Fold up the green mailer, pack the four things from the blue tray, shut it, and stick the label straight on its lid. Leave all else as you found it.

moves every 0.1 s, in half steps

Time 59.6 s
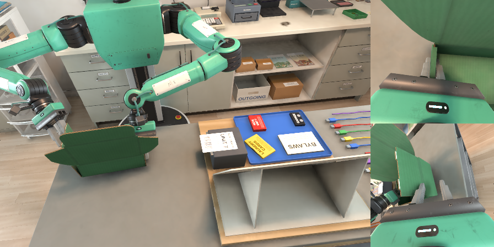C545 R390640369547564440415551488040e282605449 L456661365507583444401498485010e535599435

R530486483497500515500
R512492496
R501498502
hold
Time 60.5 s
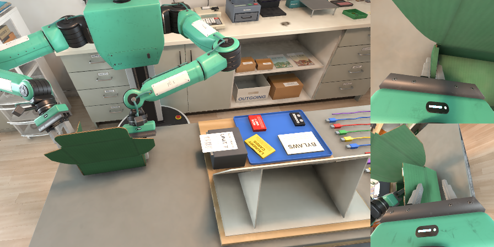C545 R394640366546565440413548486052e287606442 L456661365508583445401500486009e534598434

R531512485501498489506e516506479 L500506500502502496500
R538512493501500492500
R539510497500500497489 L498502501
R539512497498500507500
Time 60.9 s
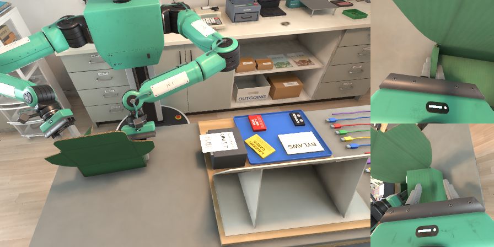C545 R401643363551563441417553486056e290607438 L456662365510585448401502486009e533598434

R536514497497500518495
R529520495494500533500
R521526491492500545494
R511532488491500549500
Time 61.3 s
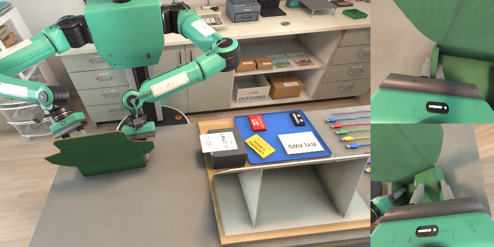C545 R406646362540568439409539484045e299608429 L456662365509585448401502486009e533598434

R504532486491500549492
R498530481492502545500
R501528476497500538497
R501526479504500525500
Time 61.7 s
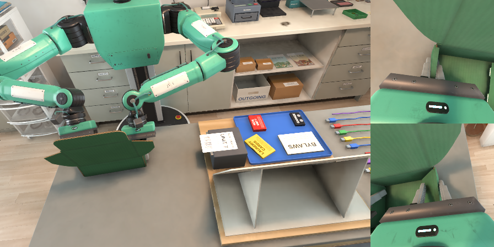C545 R406652358517574435402507483035e310607420 L456662365509585448401502486009e533598434

R503522485510500512500
R503520487514500504500
R504516489514500501500
R499506493510500502500
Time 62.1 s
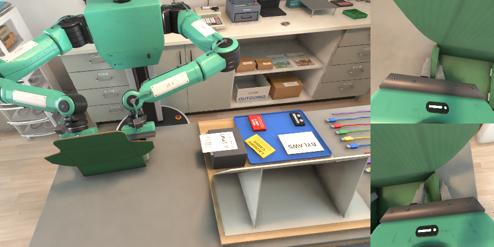C545 R407657355510580441401500483035e314606417 L456662365509585448401502486009e533598434

R493496495504500502491
R487490497
R486488499497502500480
R487486500
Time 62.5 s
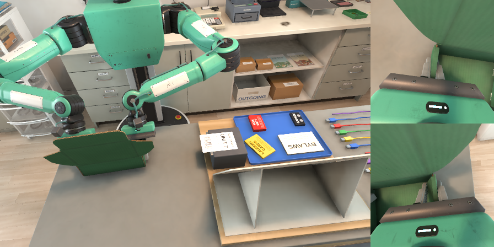C545 R405656353510582444401501483022e313606417 L455662365508584447401501487009e534598434

R489486499498500501490
R493486498500500503491
R497488500500500503492
R500490500497500503494
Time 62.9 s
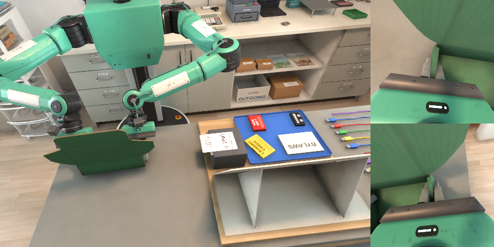C545 R404655353510582444401500484011e312605418 L455662365507584447401500486009e534599434

R501492502498498501495
R501502502499498498495
R501510502499498498495
R500508503
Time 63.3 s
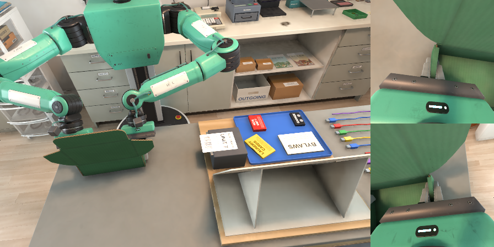C545 R404655353509582444401500484009e312605418 L455662365509584447401501486009e533598434

hold
R503500503 L504504502
hold
hold
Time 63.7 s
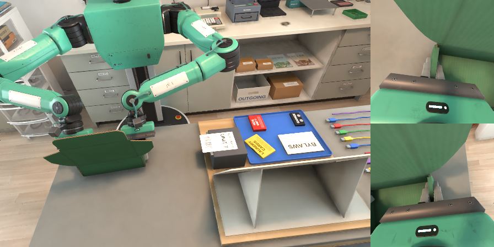C545 R403656353509583444401500484009e313605418 L455662365509584447401502486009e533598434

R501510502496498508504
R500520503494498518500
R497530503494500521500
R497540503495502519504
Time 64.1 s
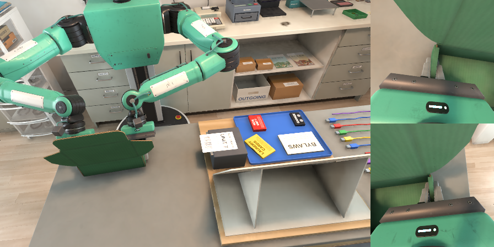C545 R403656353505582442402493483011e314605417 L455662365509585448401502486009e533598434

R497548503498504517504
R497556503500502513504
R498560504502502512504
R498556504
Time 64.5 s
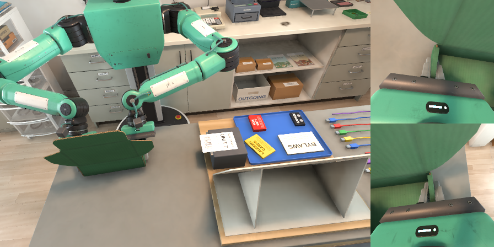C545 R403660353502580441402491483014e315607416 L455662365509585448401502486009e533599434

R498552504
R497550503500502510490
R498548501
R498548501498502510510
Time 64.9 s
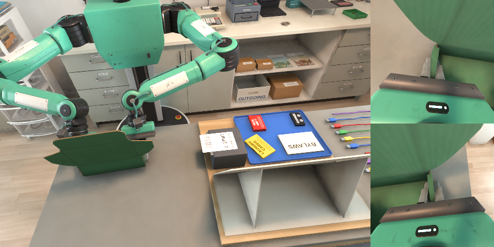C545 R403660353502582443402491483013e315607416 L455662365509585448401502486009e533599434

R498548501496502511506
hold
hold
R500542500492502506503
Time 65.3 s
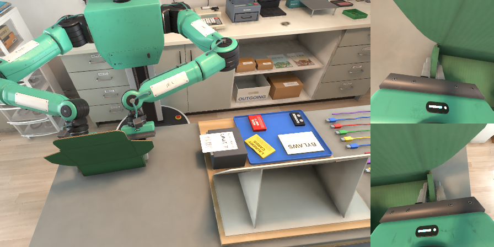C545 R403661354500583444402489483019e316607416 L455662365509585448401502486009e533599434

hold
R502542499
hold
hold
hold
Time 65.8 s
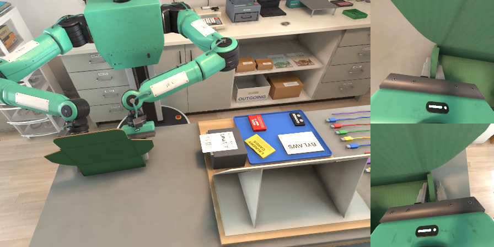C545 R403661354499583444402488483021e317606415 L455662365509585447401502486009e533599434

R506520501495502491507 L503498500
R508498501496502480509 L502494499
R507468512501502482500
R500436523504502489500e483470508 L507492502
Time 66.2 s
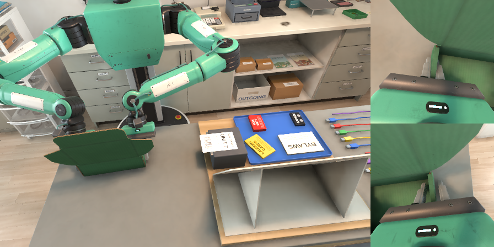C545 R404657355508585447401498483030e314606417 L456662365509584447401502487009e534598434

R496406542510502497500 L527494511497504500500e524488511
R494394556519504498500 L551496518500508500500
R493406570530518486500 L573498523500512500500
R486424575540538473503 L598508526501510494500
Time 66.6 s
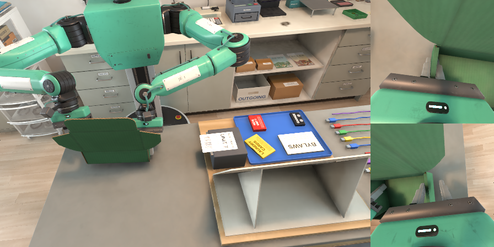C545 R406640368513591461401510491039e311598418 L461658369497583444400495498010e543597439

R471448575545554464500 L613520522503506485500
R499500498498498501497 L497498500500500500500e496504495
R504508473483480514500 L462496495e476504480
R518514488 L453486499
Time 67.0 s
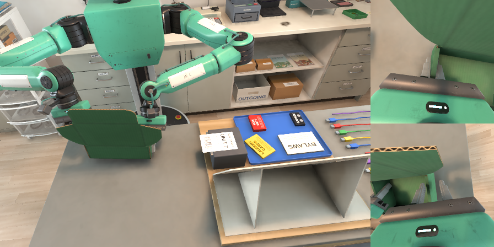C545 R407639370515593465401515496038e311598418 L462658370495583444400493500009e547597442

hold
L501496504499500498510
hold
L501500502500500500492
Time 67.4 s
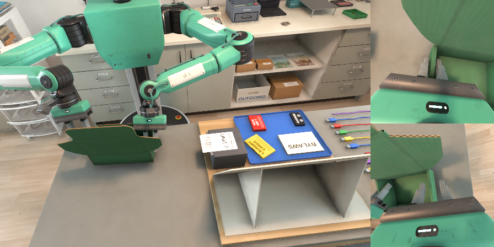C545 R407639370515593465401515497038e311598418 L462657370496583444400494500019e547596442

hold
hold
R497494518508512491503 L519500505500500500494
R491490533519526479500 L541498506500498500494
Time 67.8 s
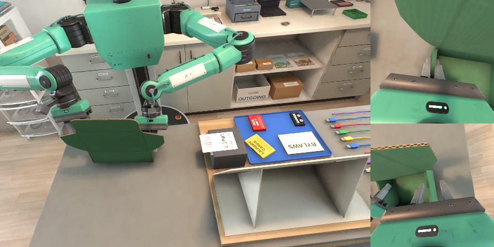C545 R406638372517593468402519503041e310598419 L465657370496583444400495500009e548596442

R485486548529540469500 L553498508499496498495
R482486558535548464500 L555498507499496498495
R481484562537552463500 L550502508499498498495e530500525
R481484562537550463500 L541504506e526500520
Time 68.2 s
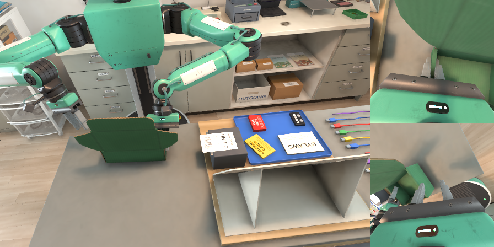C545 R402635384533593482417537541041e301601426 L475657372498583444400496497009e555596448

R484486554532544466500 L524504504e512500511
R487490541524534473500 L511504501499500498517
R495494522513518484500 L503500500496500495500
R499496508506506495500 L501492502497500493518
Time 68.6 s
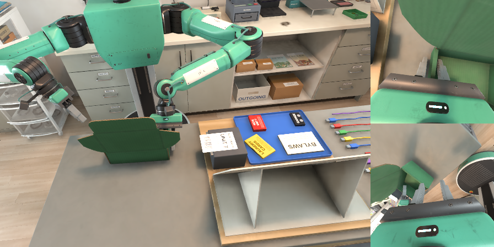C545 R400634390545589487434542562041e292602435 L477658372499583444400497497026e557596450

R503498503 L499472511501500494500
L500458523509500498500
L500438538516500500500
L503422549520500499500
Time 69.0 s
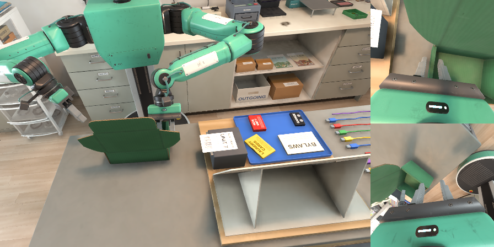C545 R400634390544589488434541563041e293602435 L477648377501586450400500497030e557591450

L523412551527508499500e516444523
Re503496497 L551416547536516497500
L583432533542524494500
L607450521543532493508
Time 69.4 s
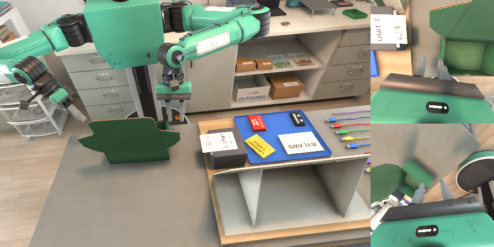C545 R400634391544589488434541563041e293602435 L489632385500596473401503510030e562580456

L626468509538542493500
L635474499529548492520
L641488489519552492500
L645496483511558494513
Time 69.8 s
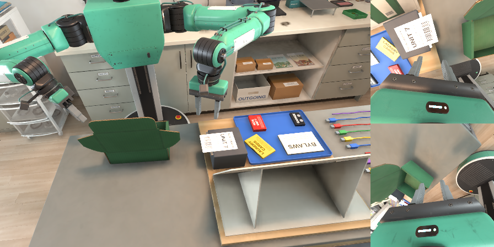C545 R400634390544589488434541563041e293602435 L517628383499600492410503544061e569581465

L649500477505560496500e524514532
Re502500499 L649502477502560496513e516510523
L648500476502562496500e510506515
L648500476503562495514
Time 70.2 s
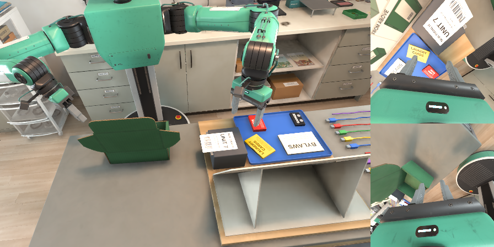C545 R400634390544589488434542563041e292602435 L548629378497600496438502578087e574583471

L646502477502562493500
L646504477502560493512
L646506480503558495500
L640512482502554496503e472502459
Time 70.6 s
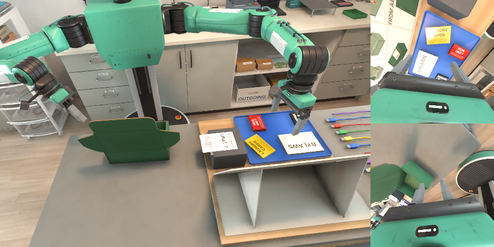C545 R400634390544589488434541563041e292602435 L578630374498600500475500597106e572585468

L621530497501540494500
L597546512499524496500
L569550519499512496500
L545540518
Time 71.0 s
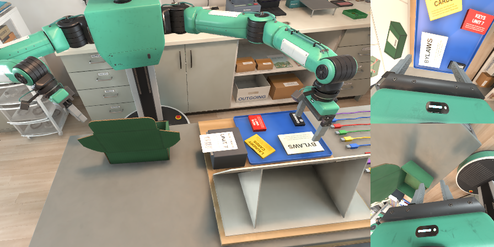C545 R400634390544589488434541563041e292602435 L597639375499600500491500600106e571588465

L522522511
hold
hold
L497498503
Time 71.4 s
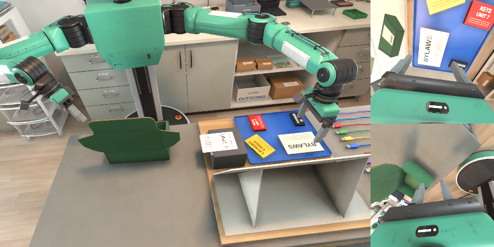C545 R400634390544589488434541563041e292601435 L599641376500600500491500600106e571590466

hold
hold
R498500501
L498498504
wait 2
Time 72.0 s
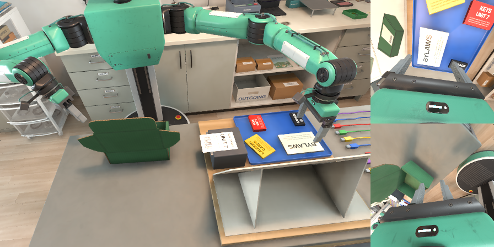C545 R400634390544589488434541563041e292602435 L599641377500600500491500600106e572590467

hold
L496520501500500500495
L496544501500500500492
L496562501
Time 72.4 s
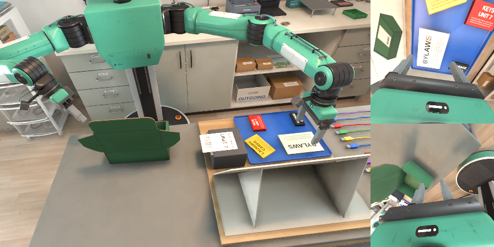C545 R400634390544589488434541563041e292602435 L598646376500600500491500600098e572592466

L496562501e497526493
L496554501e495522491
L498540501e494518489
L498530501e494514489
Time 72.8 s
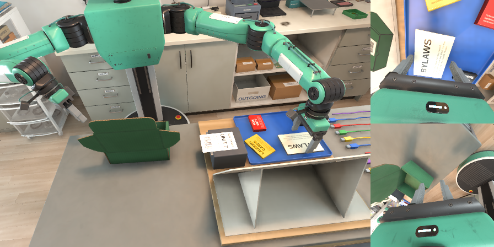C545 R400634390544589488434541563041e292602435 L598656376500600500491500600098e572597466

L498524501
L497512503
hold
hold
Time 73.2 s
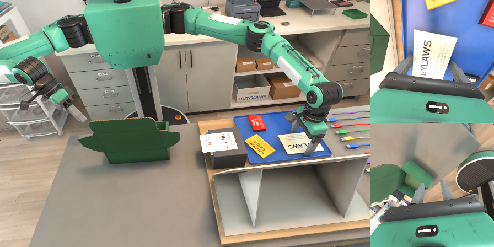C545 R400634390544589488434541563041e292602435 L598660376500600500491500600098e571597466

L500502503
L500498503498500501496
L500496503
L498496501498500501496
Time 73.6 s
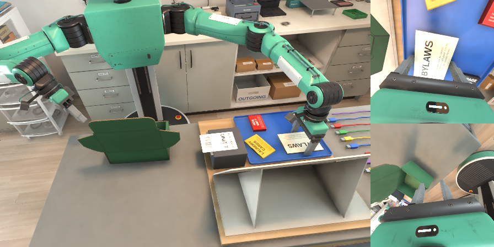C545 R400634390544589488434541563041e292602435 L598660376500600500491500600094e571597466

hold
L498496501500500500496
hold
L498498504499500498496
